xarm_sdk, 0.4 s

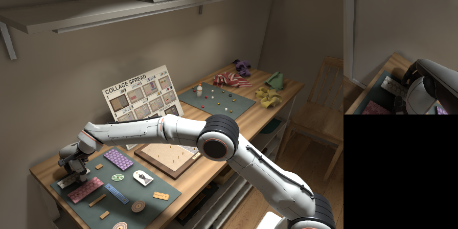R 826 308 15, 0 8 -100, 100 0 0, 23, tips 24 36 154, 24 97 156, 9 62 105, -14 57 94, -30 55 85. Base. Camera 76 600 790, 54 -64 -54, -75 -66 3
arm.set_servo_cartesian([825.6, 308.0, 14.8, -179.9, -4.4, 90.1])
arm.set_gripper_position(141)
arm.move_thumb(23.6, 35.6, 154.4)
arm.move_index(23.7, 97.4, 156.1)
arm.move_middle(8.7, 61.8, 105.3)
arm.move_ring(-13.8, 56.9, 93.6)
arm.move_little(-29.7, 55.2, 84.6)
base.move(0.0, 0.0, 0.0)

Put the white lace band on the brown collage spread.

arm.set_servo_cartesian([825.9, 308.6, 14.5, -180.0, -4.4, 90.1])
arm.set_gripper_position(98)
arm.move_thumb(24.6, 40.6, 154.4)
arm.move_index(24.7, 92.4, 156.1)
arm.move_middle(8.7, 61.8, 104.8)
arm.move_ring(-13.8, 56.9, 93.5)
arm.move_little(-29.3, 55.3, 84.8)
base.move(-0.1, -0.1, 0.0)
